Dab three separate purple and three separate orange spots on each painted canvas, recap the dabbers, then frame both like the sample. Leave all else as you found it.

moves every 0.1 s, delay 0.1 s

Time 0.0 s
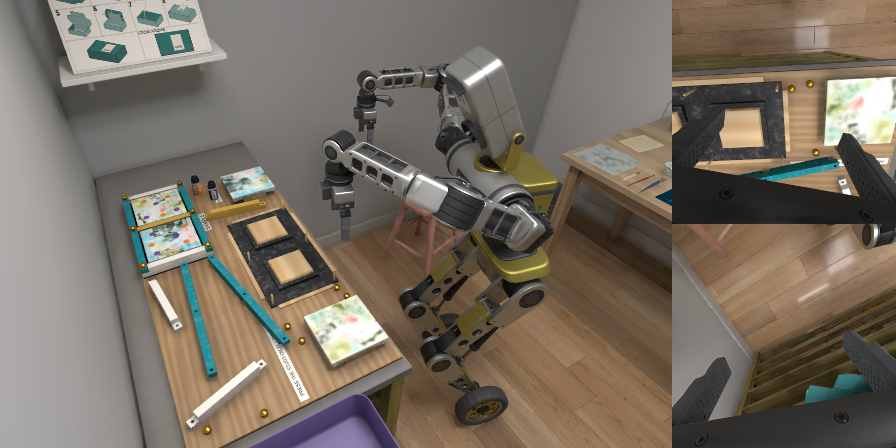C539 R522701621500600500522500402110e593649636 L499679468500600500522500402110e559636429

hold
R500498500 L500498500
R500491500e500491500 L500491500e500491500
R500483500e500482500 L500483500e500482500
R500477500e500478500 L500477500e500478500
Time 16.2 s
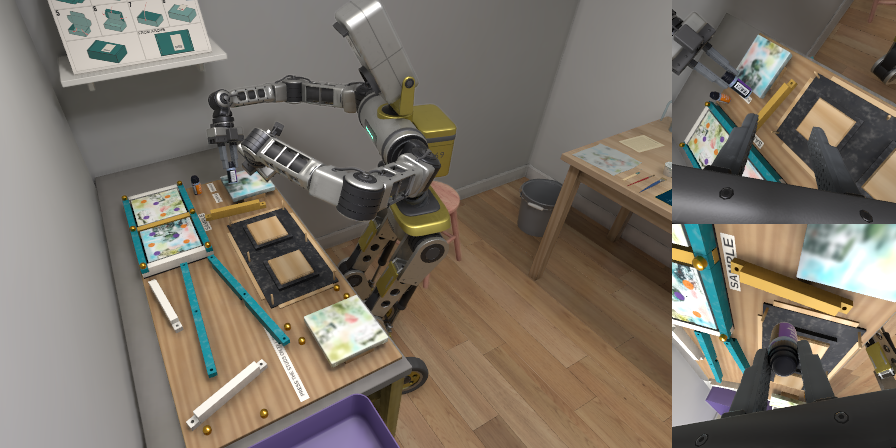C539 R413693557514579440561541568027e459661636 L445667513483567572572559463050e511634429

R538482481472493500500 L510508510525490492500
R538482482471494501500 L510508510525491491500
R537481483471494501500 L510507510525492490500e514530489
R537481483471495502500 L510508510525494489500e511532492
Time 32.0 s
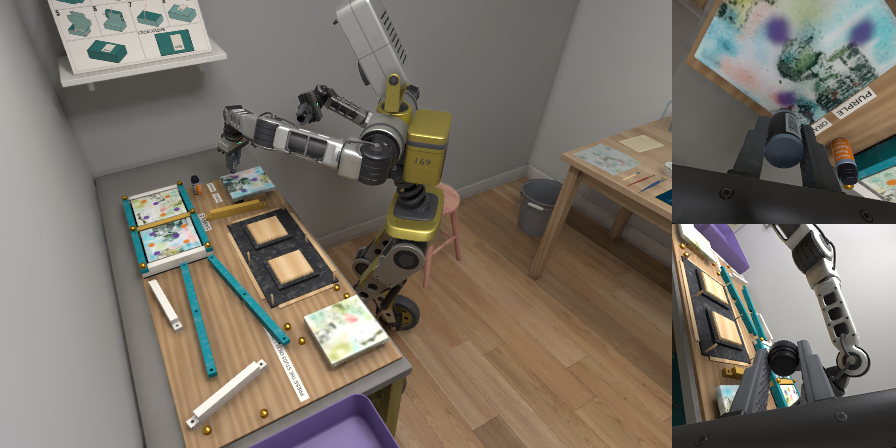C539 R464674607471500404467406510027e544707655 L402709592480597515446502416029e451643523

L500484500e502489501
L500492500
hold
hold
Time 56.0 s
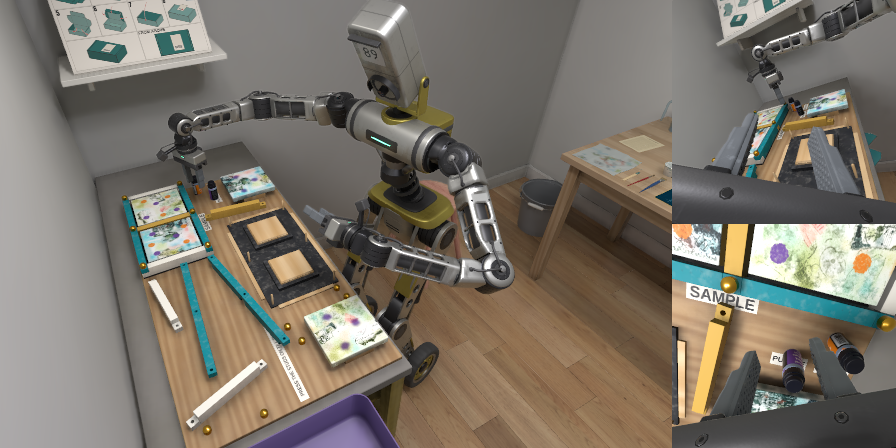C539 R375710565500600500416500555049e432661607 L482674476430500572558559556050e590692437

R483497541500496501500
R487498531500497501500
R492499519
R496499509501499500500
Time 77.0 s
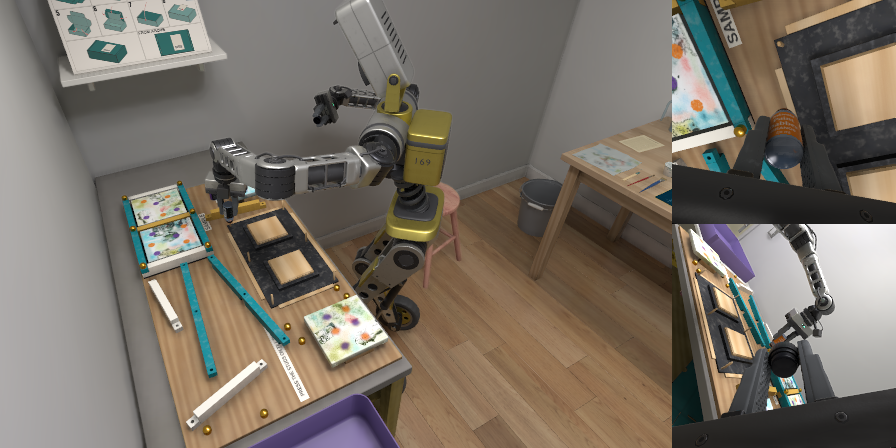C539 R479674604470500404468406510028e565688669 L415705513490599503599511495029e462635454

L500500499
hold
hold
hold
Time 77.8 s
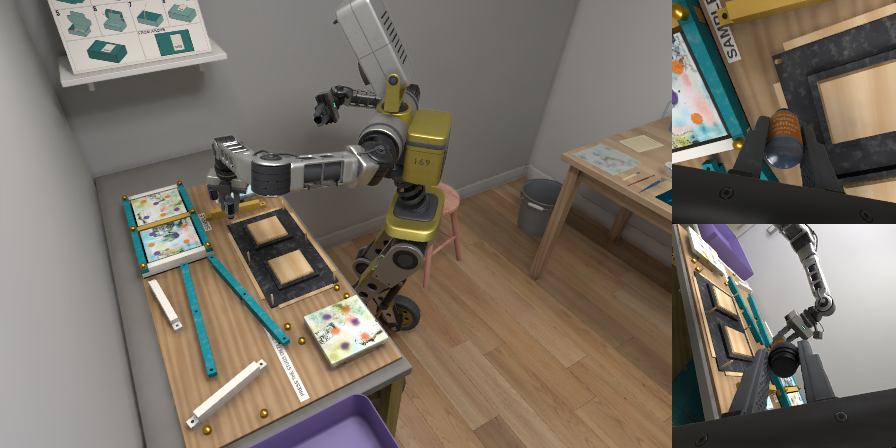C539 R479674604470500405468406510028e566688669 L416705521488599505599512497029e460635458

L510504549504494502500
L510505552505494502500e485494534
L510505554505493502500
L510505553504493502500
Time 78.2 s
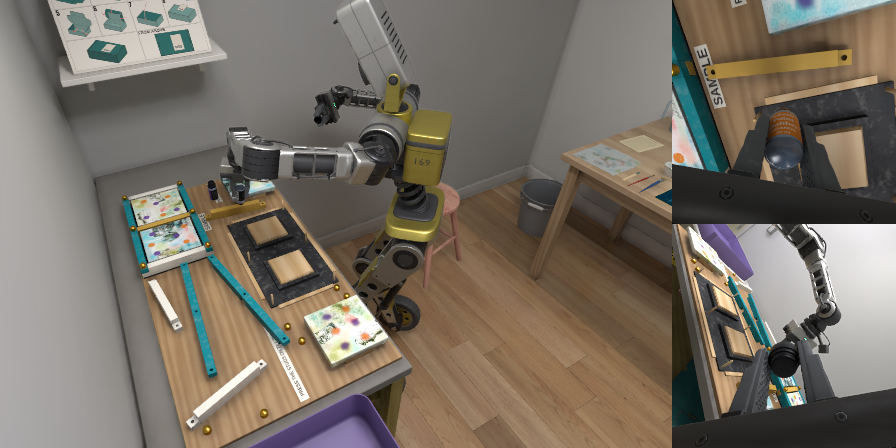C539 R479674604470500405468406510028e566688669 L420708543485598509599514508029e453633473

L510505553505494502500
L510505552505494501500
L510504550505494501500
L509504546504494502500e497500538
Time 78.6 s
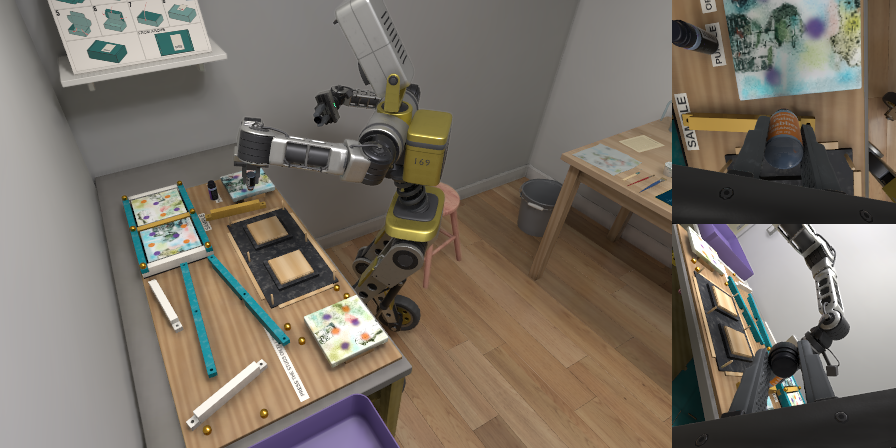C539 R479674604470500405468406510028e566688669 L424710566482597514597515518029e448634491

L507503535503496501500e499500529
L504501521502498501500e500500517
L501500510502499500500
hold
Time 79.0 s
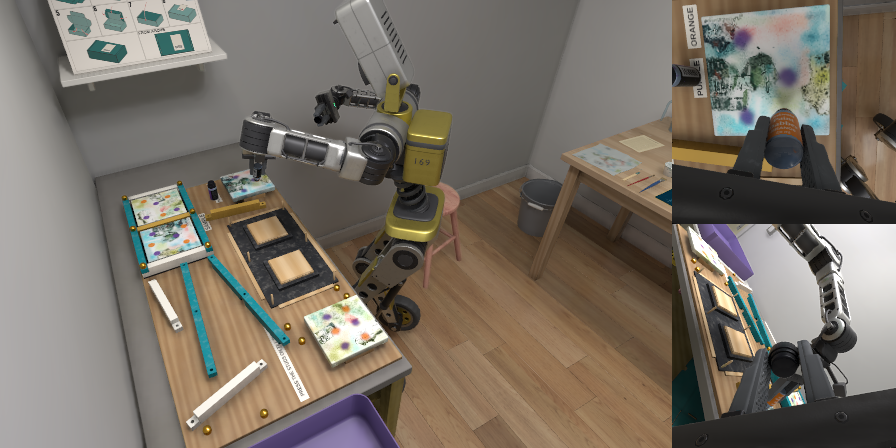C539 R479674604470500405468406510028e566688669 L426711577480597517596516523029e448634500

hold
hold
hold
L500504500
L499508501
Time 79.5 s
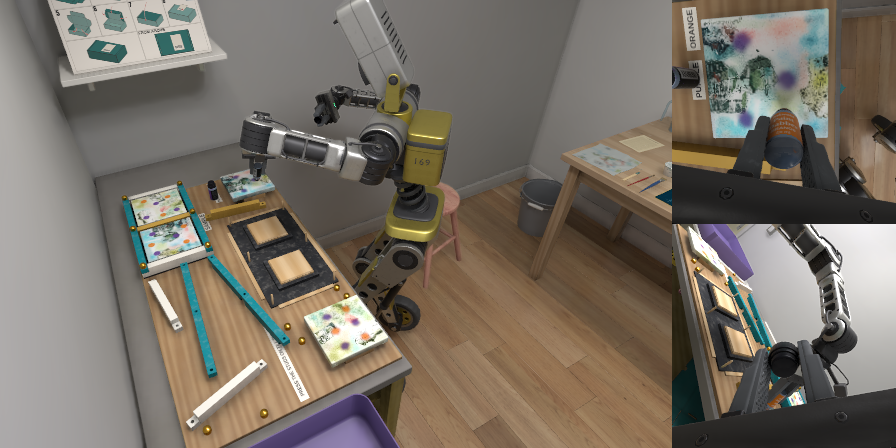C539 R479674604470500405468406510028e566688669 L426711577480597517596516523029e448635500

L499513502
L499515502
L500512501
L500507500
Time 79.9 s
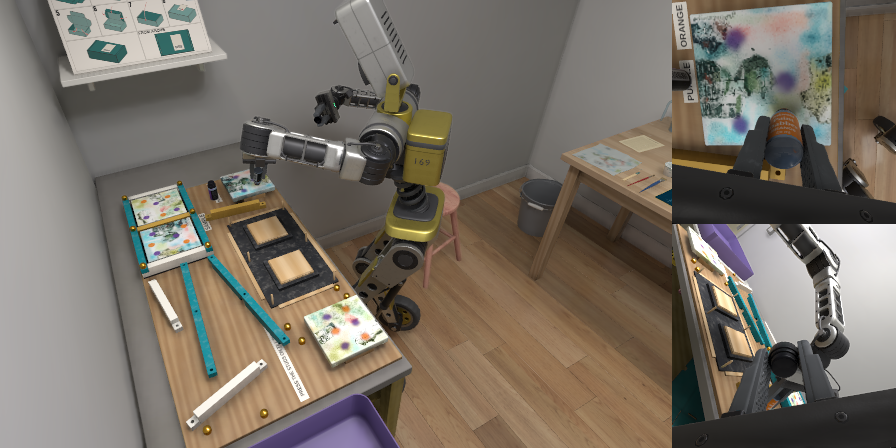C539 R479674604470500405468406510028e566688669 L426716578480597517596516523029e447637502

hold
L500504499
L498499500
L495493500
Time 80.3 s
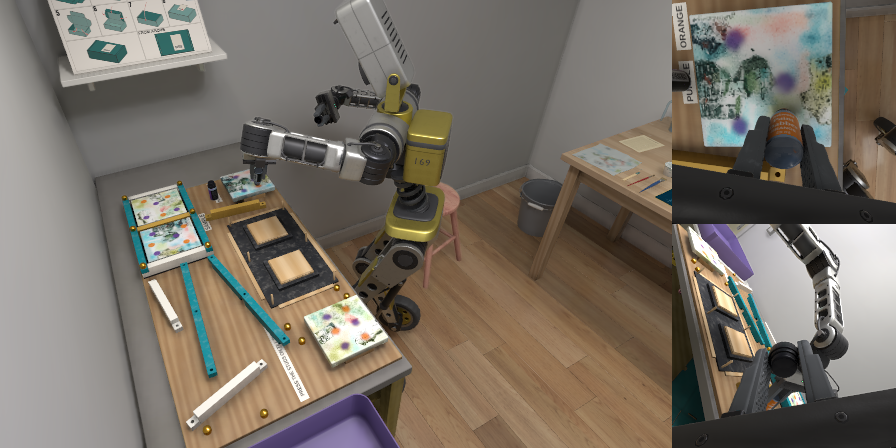C539 R479674604470500405468406510028e566688669 L425716578480597517596516523029e447638502

L485488503
L474489506
L467496508
L465501508
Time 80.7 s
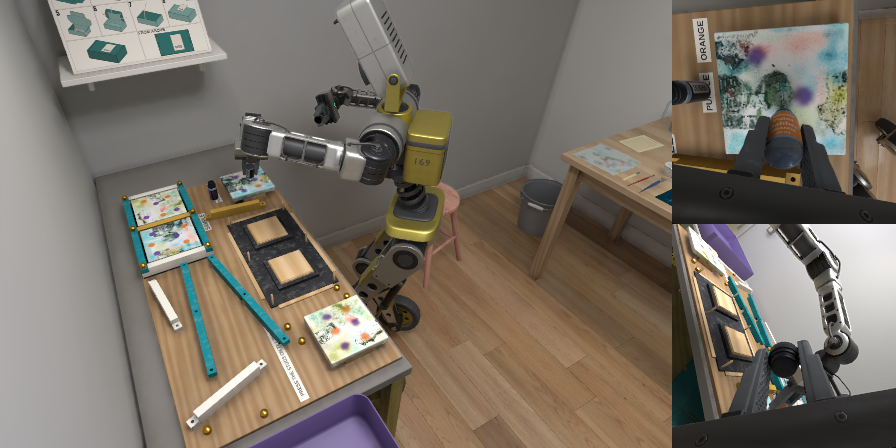C539 R479674604470500405468406510028e566688669 L415713580481597517596515523029e447639505

L474507506
L486511503500500501500
L494511501
L498509500
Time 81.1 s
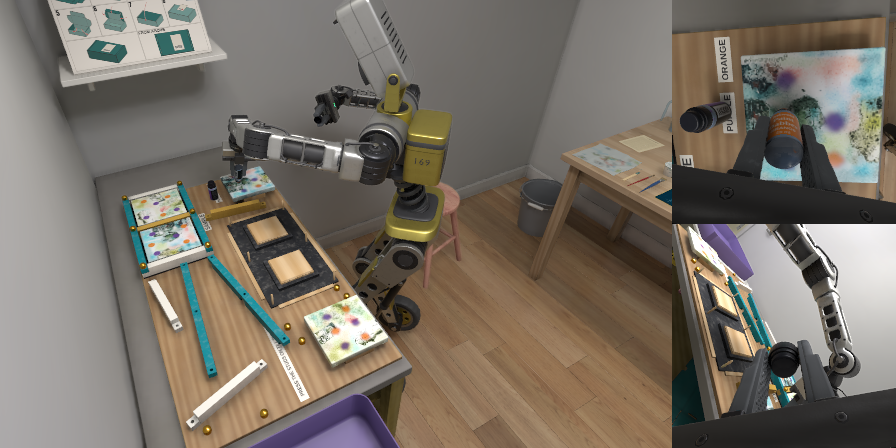C539 R479674604470500405468406510028e566688669 L407716582480597517596516523029e447644509

L500506500
L500505500
L500500501
L501495503
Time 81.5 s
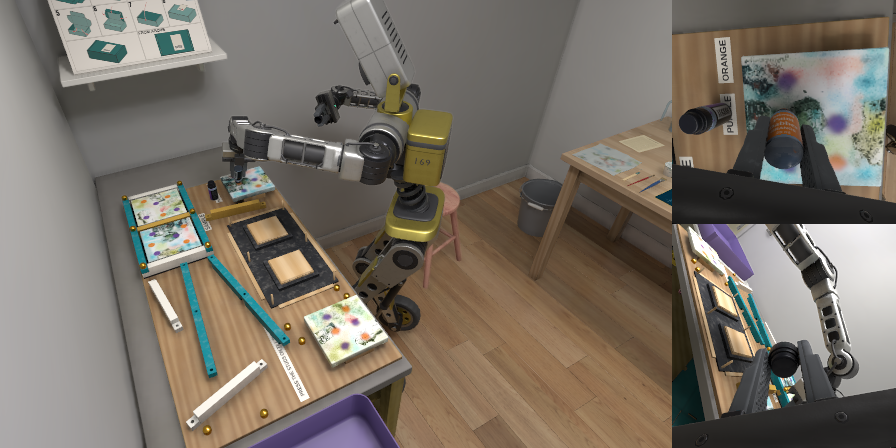C539 R480674604470500405468406510028e566688669 L407716582480597517596516523029e447644509

L505490512
L509487521
L512493530
L513500535
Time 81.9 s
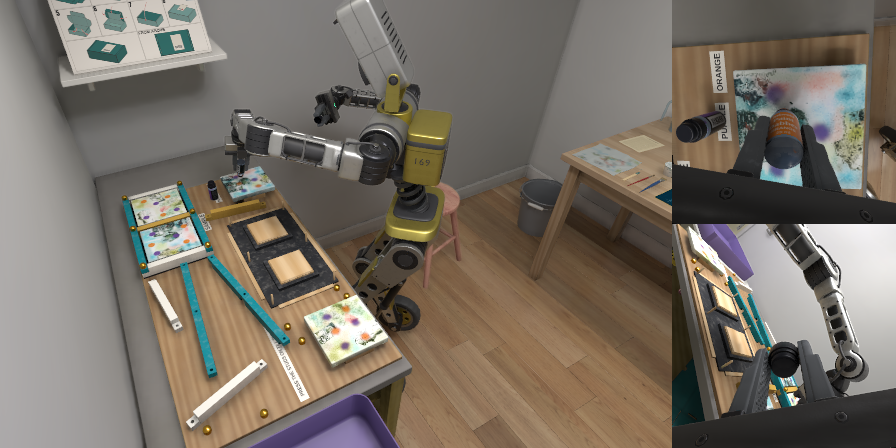C539 R479674604470500405468406510028e566688669 L411712590480597517596516523029e448643516

L511507528
L506510518
L502511508
L501510502
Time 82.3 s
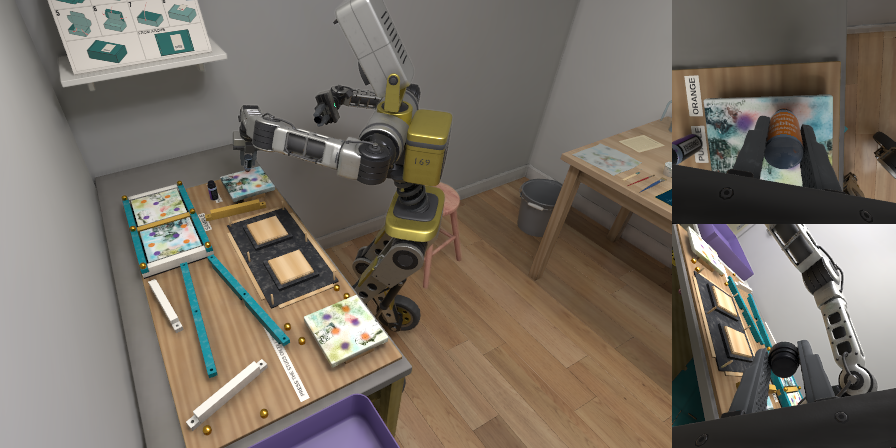C539 R479674604470500405468406510028e566688669 L414716599480597517596516523029e450647525

L500506500
L500505499
L500500499
L500492499
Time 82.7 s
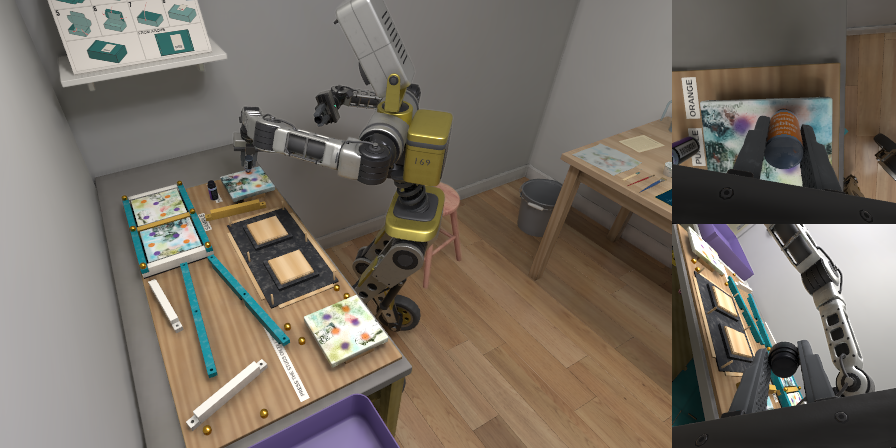C539 R479674604470500405468406510028e566688669 L414716599480596517596516523029e450646525

L500479499
L500471500
L500475500
L500484500e502488500
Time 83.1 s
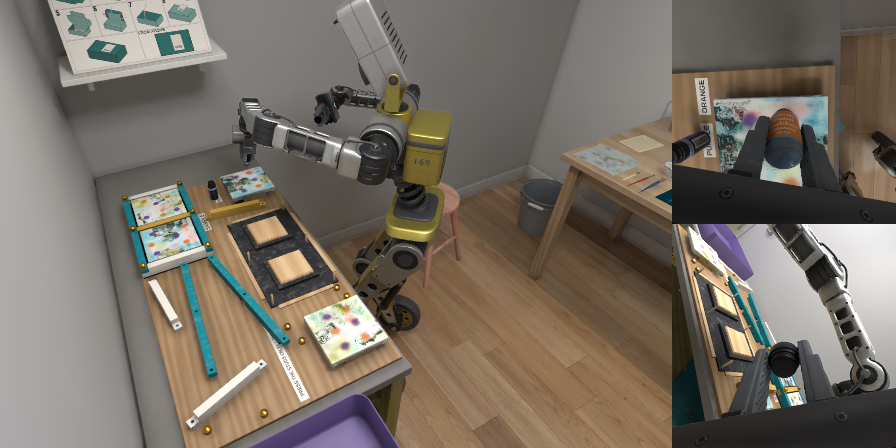C539 R479674604470500405468406510028e566688669 L414707599480597517596516523029e451642524

L500492500
hold
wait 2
B500500502
B500500508
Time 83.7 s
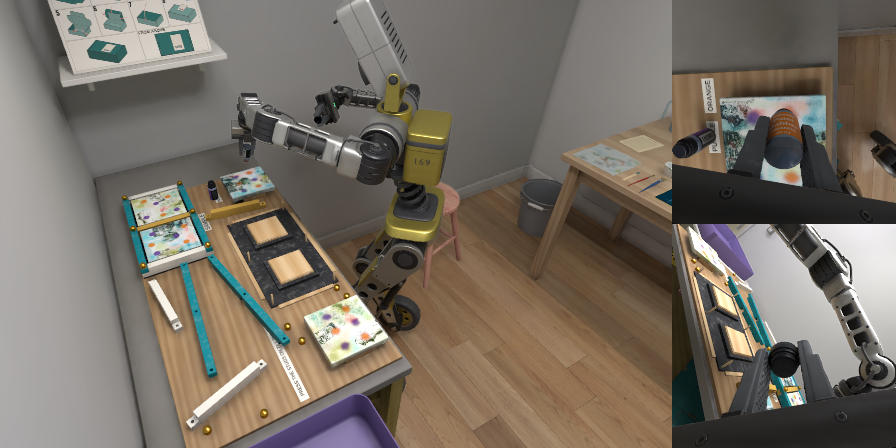C539 R479674604470500405468406510028e565688669 L414705599480597517596516523029e451640524

B500500516
B500500525
L500500499 B500500534
B500500542
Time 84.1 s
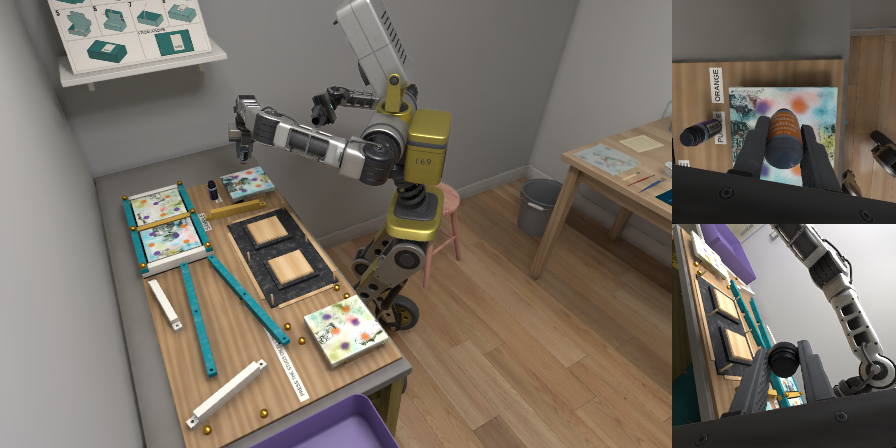C539 R476674600476500403467406508028e557688670 L411705591479597515594516529029e453640517

R499500499 L499500499 B500500548
B500500555
L500500499 B500500561
B500500567
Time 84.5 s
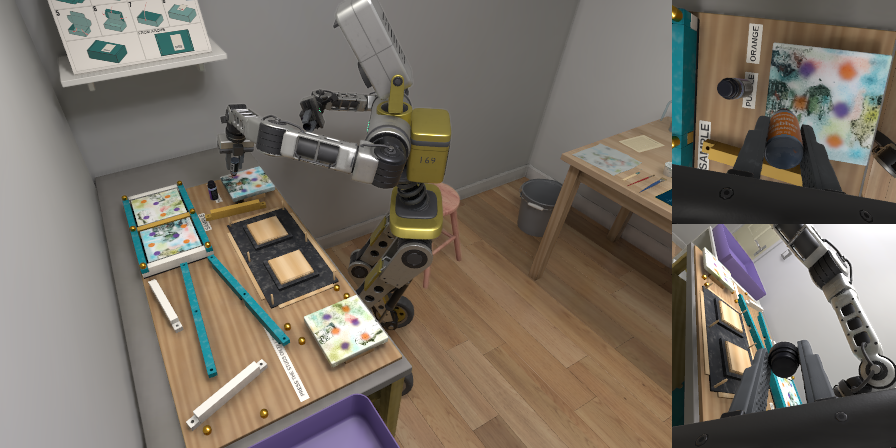C539 R469674588491500400466406503028e536688669 L406705569477597512589516543029e459640501

B500500571
B500500575
B500500578
L500500499 B500500580
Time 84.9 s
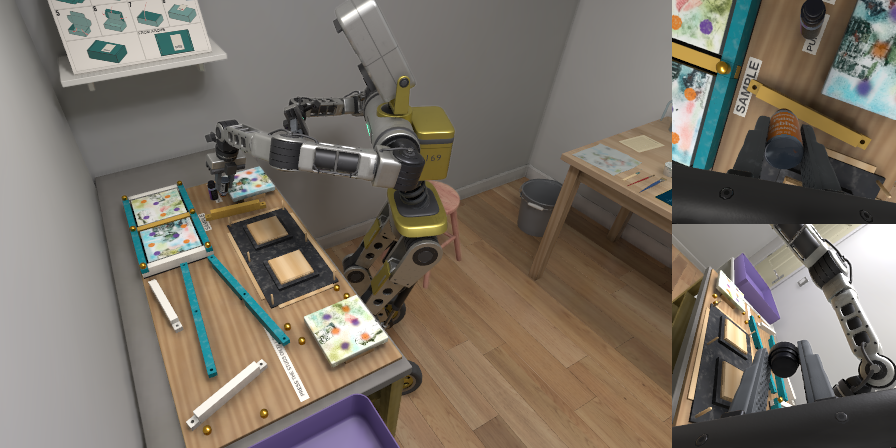C539 R462674569514500401466406496028e508688663 L405705537475597507577516562029e472639482

B500500580
B500500580
B500500580
B500500579
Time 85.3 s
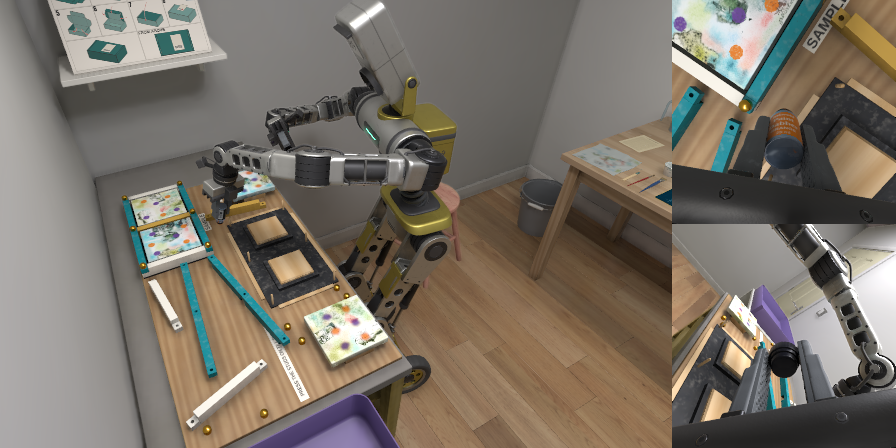C539 R459674547538500407469406487028e481688650 L412705501474597500559516579029e491639465

B500500576
B500500572
B500500567
B500500562
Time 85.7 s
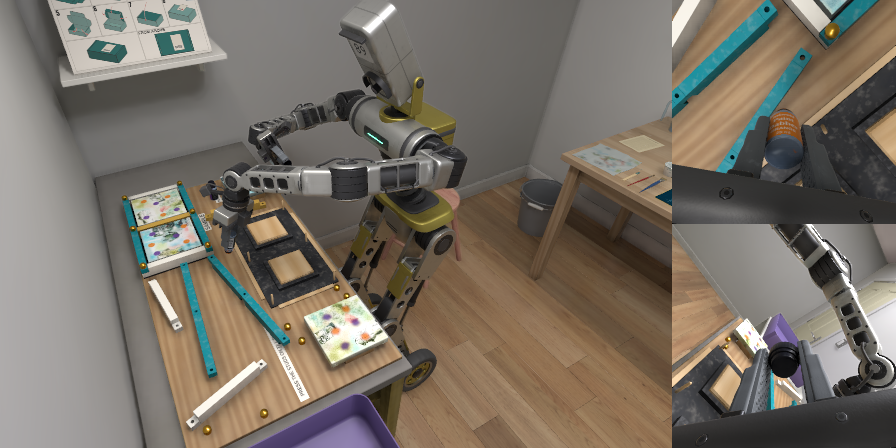C539 R462674527558500418472406481028e460688632 L426705471474597494540516590029e511640454

L500499501 B500500556
B500500549
B500500542
L499500501 B500500535
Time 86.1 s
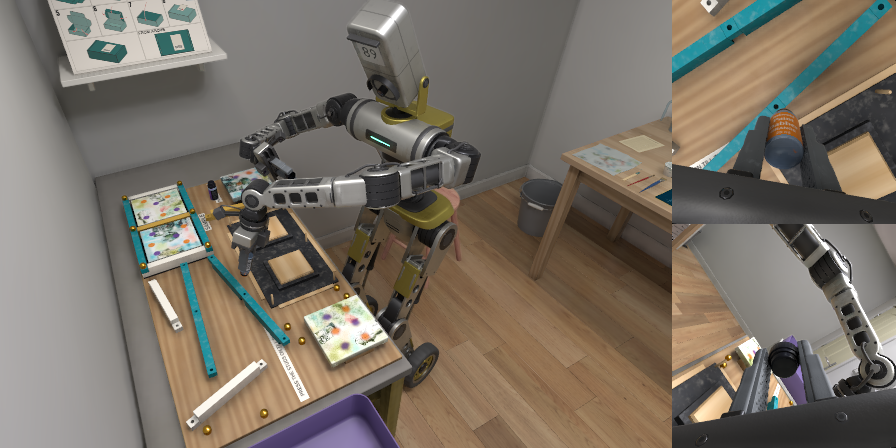C539 R466674513571500429476406476028e448688618 L440704452476597490524516596029e526639450

B500500526
R500500501 B500500518
L499500501 B500500509
hold
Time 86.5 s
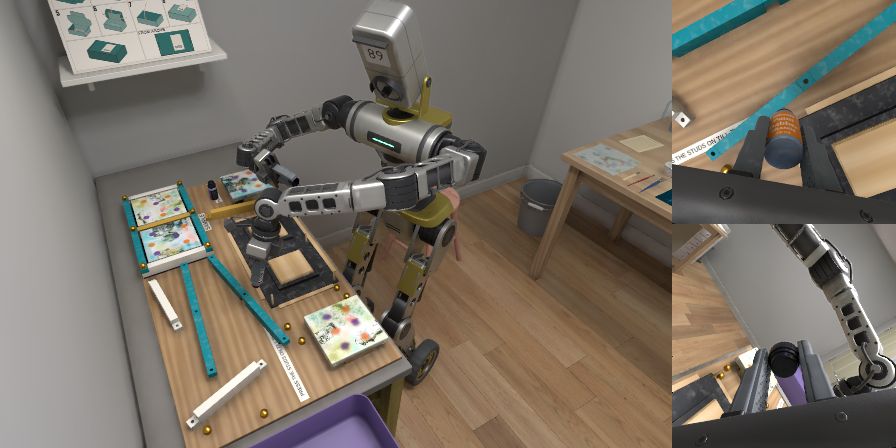C539 R469674507576500434478406475028e444688612 L447705445477597488517516597029e531640449

hold
hold
hold
R500500500501500499500 L502496503502497502500
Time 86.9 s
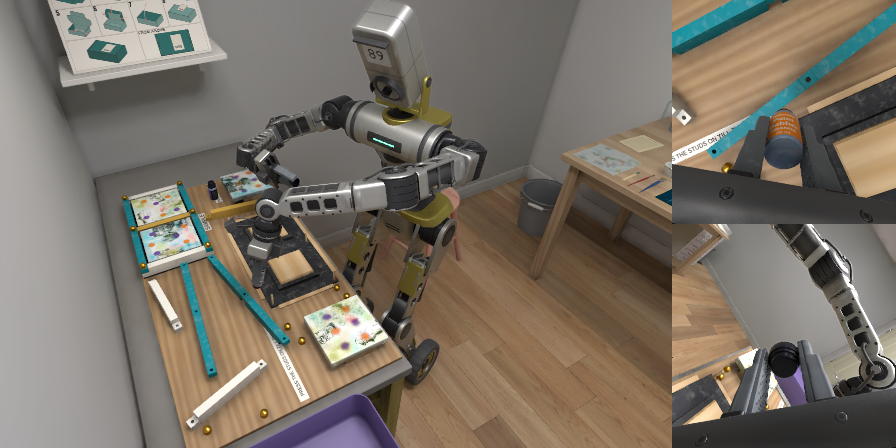C539 R469674507575500434478406475028e444688612 L447705445477597488517516597029e531640449

R501500499502500498500 L505491506506493505500
R502500499504500497500 L511487513514484510500
R503500498506500495500 L517485520522476514500
R504500497507500493500 L522484526529471516500
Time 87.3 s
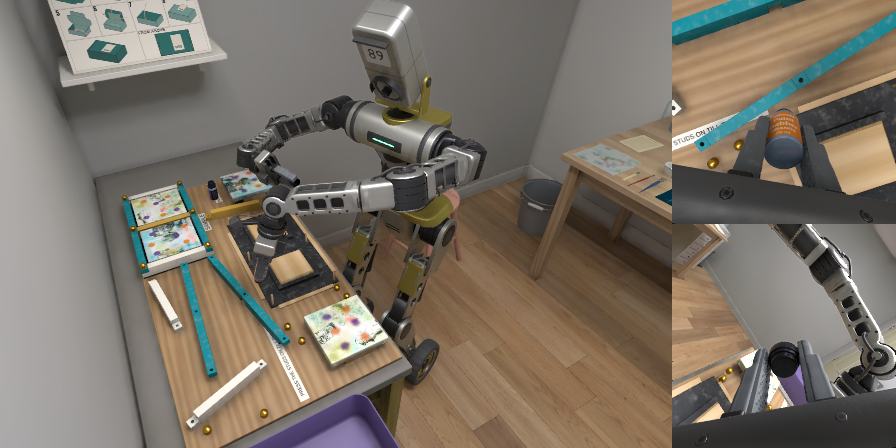C539 R469674507575500434474408470028e444687612 L451701449467594497498502600029e542636441

R504500497508500492500 L524484529535470515500
R504499496509500492500 L525484530539471512500
R506500495509499492500 L526484529541472509500
R506500495507499493500 L526483529543474507500e548515485
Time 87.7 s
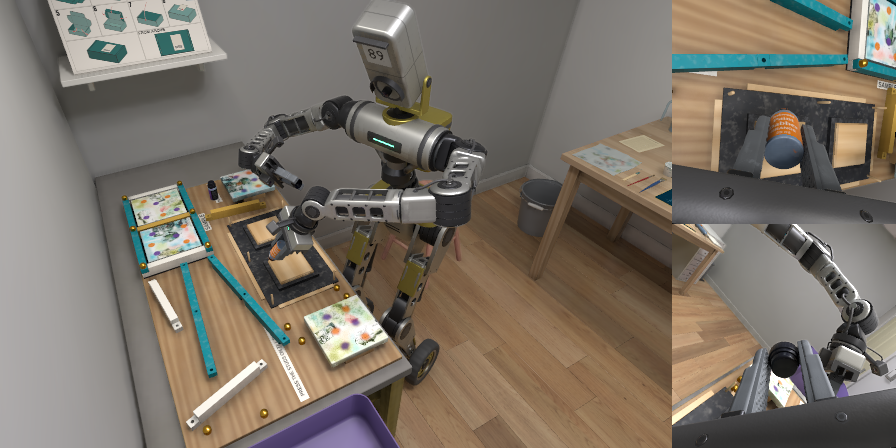C539 R471674505576500435464416459028e442686611 L461693462443579524462449577029e564640431

R507500495506500495500 L526483529545477504500e545518489
R507500494504500497500 L526482528547481502500e543526492
R507500494 L527482528548484500500
R507500494 L527482527548488497500
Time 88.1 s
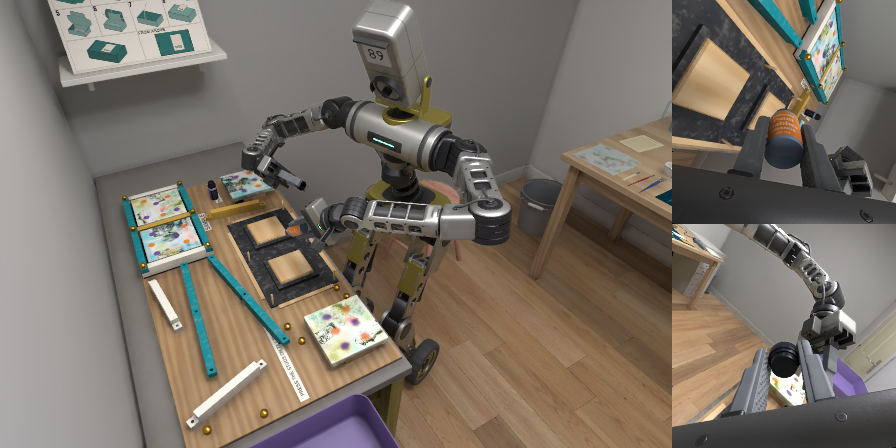C539 R474674503576499435459422452028e441687609 L473685474427549547450414512029e583650427

R507500494 L527481527548492495500
R506500494 L526482527547496495500
R505500495501500500500 L522483526543499495500
R504500496 L511487523532501495500
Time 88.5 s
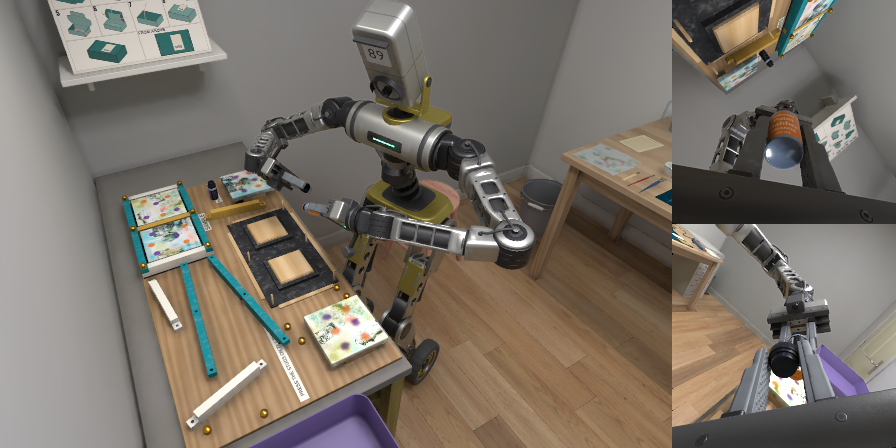C539 R477674500576500435459423452028e441688606 L484678486423514562446434448029e596669430

R503500497 L499492521520502497500
R502500498 L493497516509502499500
L493500510
L496500504500500500500
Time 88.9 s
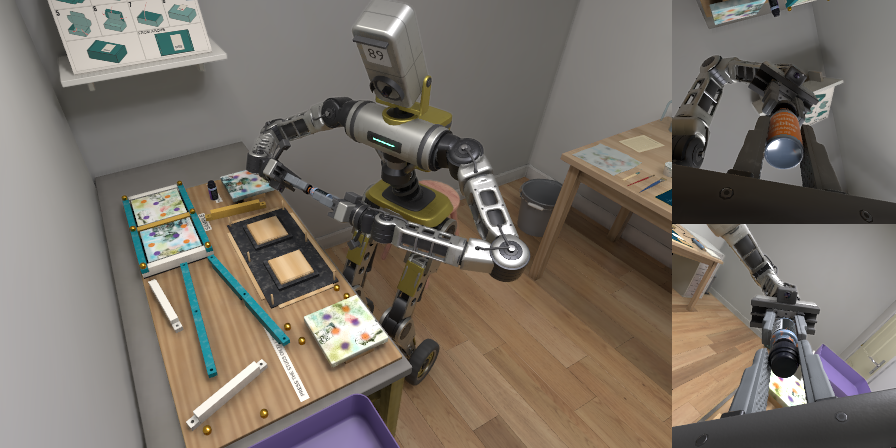C539 R479674499576500435459423452028e440689605 L484674494424500566443451434029e592675431

L498500501
hold
hold
R501500499
R502500499
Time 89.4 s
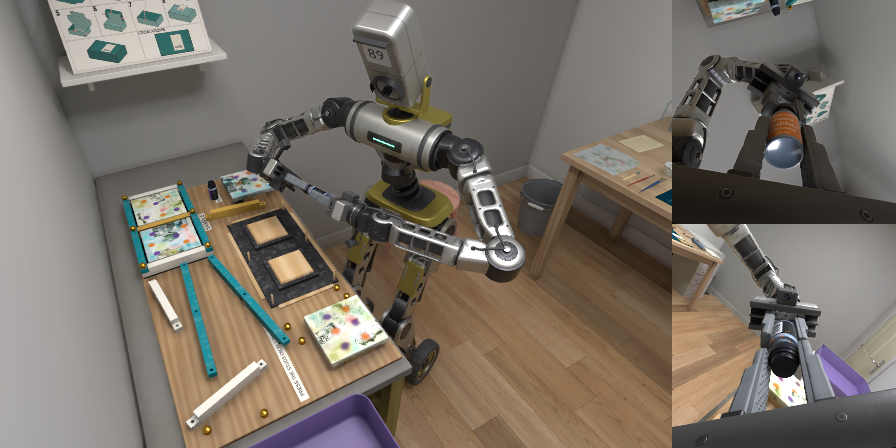C539 R479674499576500435459423452028e440689605 L483674495424500565443451434029e591675431

R503500498
R504500497
hold
hold
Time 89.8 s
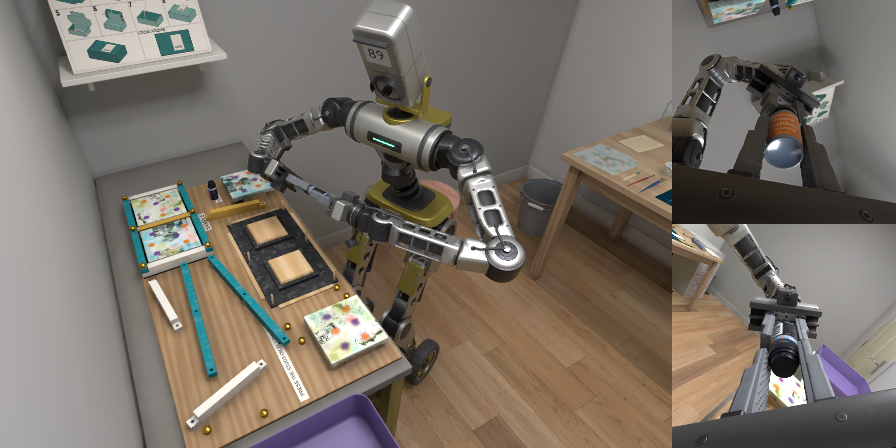C539 R480674498576500435459423452028e440689604 L483675495424500565443451434029e591675431

hold
R501500499
R501500499501500498500 L500500500499500501500
R501500499509500492500 L500500500491500508500
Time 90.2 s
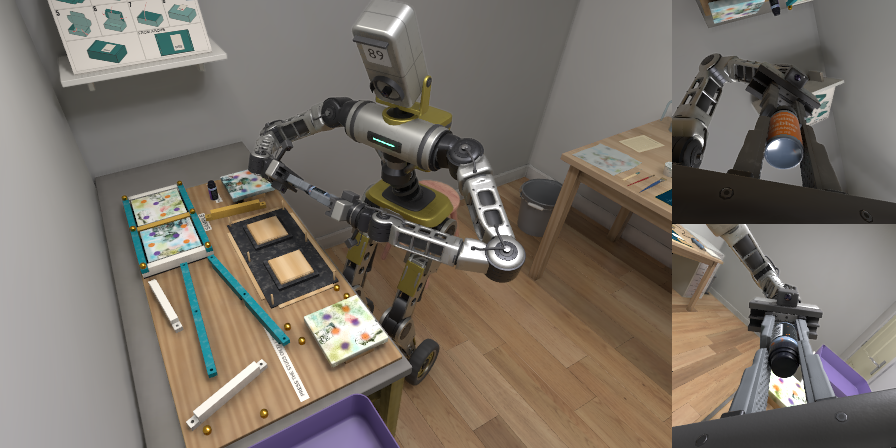C539 R480674498576500435458423451028e440690604 L483674495424500565443451434029e591675431

R500500500518500484500 L500500500482500516500
R500500500526500476500 L500500501474500524500
R500500499532500471500 L500500500467500529500
R500500499535500469500e491482502 L500499500465500531500
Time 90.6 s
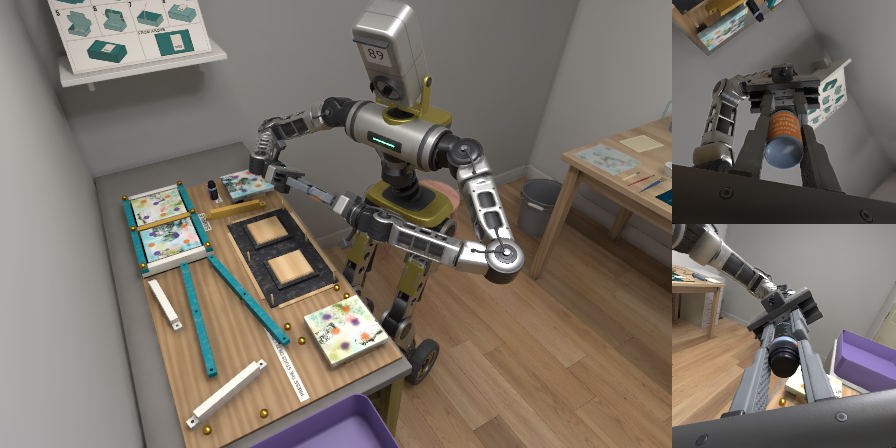C539 R480674497576499435439464429028e438685605 L483675495424501565466415461029e592679433

R500500500535500469500 L500499500465500531500
R500500500535500469500 L500500501465500532500
R500500500536500469500 L500500500465500532500
R500500499536501469500 L500500500465500531500
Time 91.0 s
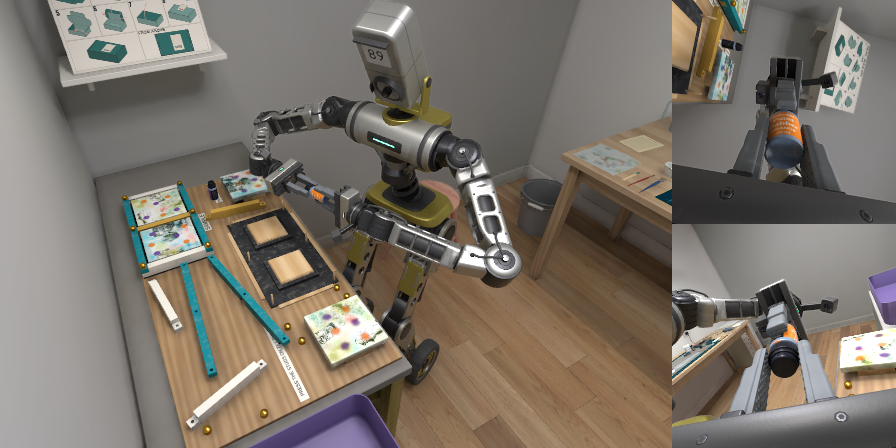C539 R481674497576499435439534429028e435678605 L483675495424501565511402514029e592685435

R500500500535501469500 L500500500465500531500
R500501500535501468500 L500500500465500532500
R500500500536500468500 L499500499465500532500
R501500500536500469500 L499500499465500531500
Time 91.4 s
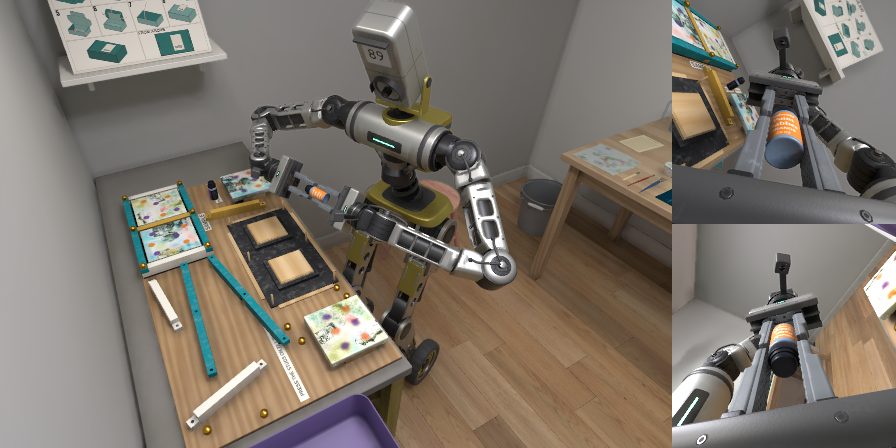C539 R480674497575499434469588464028e434674605 L483674495425500566551438559029e592692439

R501500500535500469500 L500500499465499531500
R501500500535500469500 L500500500465499532500
R501500500536500469500 L499500499464499532500
R501500500536500468500 L499500499464500531500
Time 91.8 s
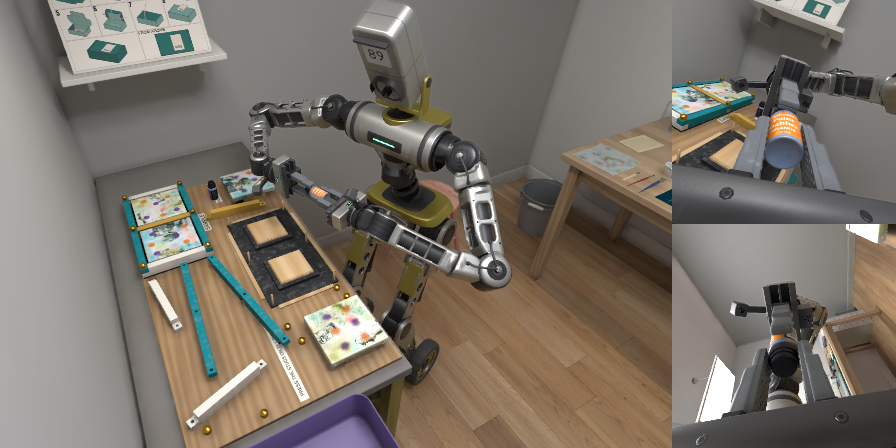C539 R481674497575500434514598517028e432670605 L483674495425500566566505575029e591698443

R501500500534500469500 L500500499466500530500
R501500501526500477500 L500501500474499523500
R501500501517500485500 L499501500482499515500
R500500500509500491500 L500500500491500508500
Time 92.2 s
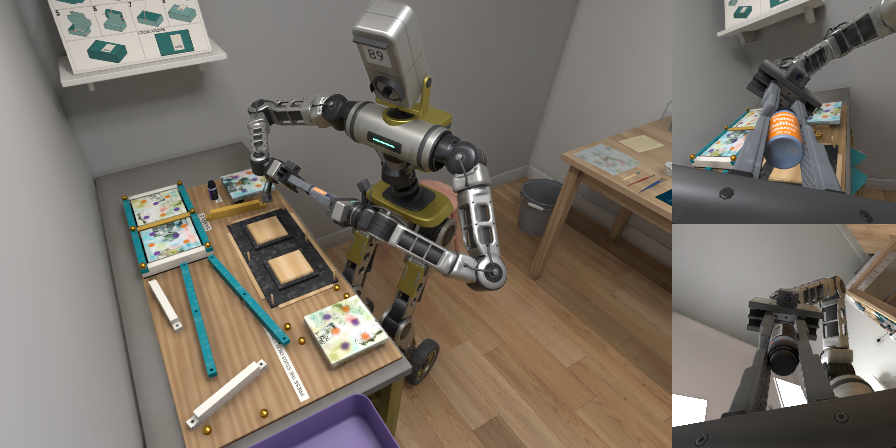C539 R481674497575500434545574551027e432668605 L483675495424501565555554564029e590702446

hold
L500499500498500502500
R500500500502499499500
L500499500499500501500
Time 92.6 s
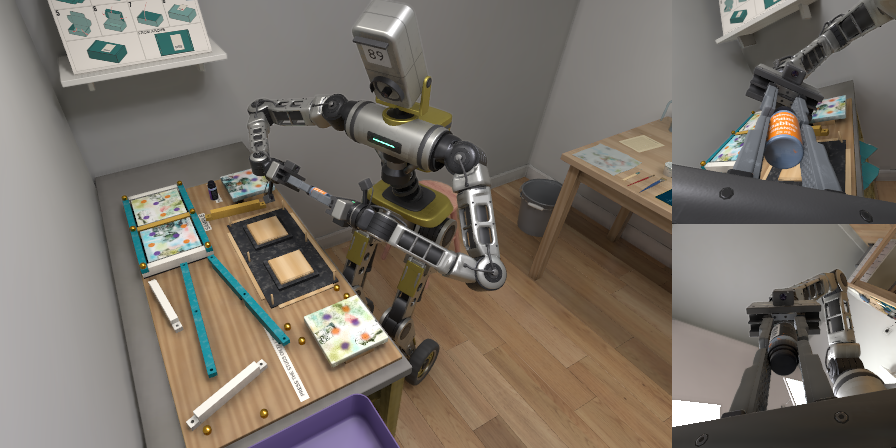C539 R481674497575500434546571553027e432668605 L483675495424501565554557562029e590702446

L500500500
R500500501501500499500 L500500501499500501521
hold
R500500500
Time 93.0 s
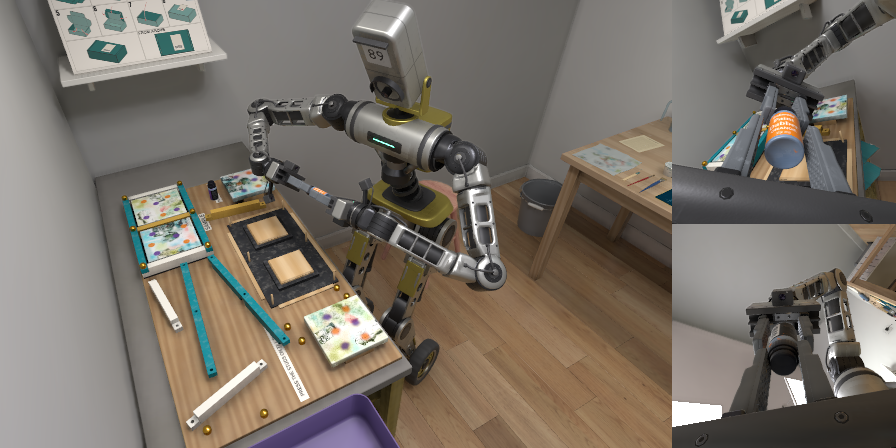C539 R481674497575500434547570554027e432668605 L483674495424500565553558562050e590702446

L500500500
hold
hold
R497500503 L504500497
R494500506 L509500492
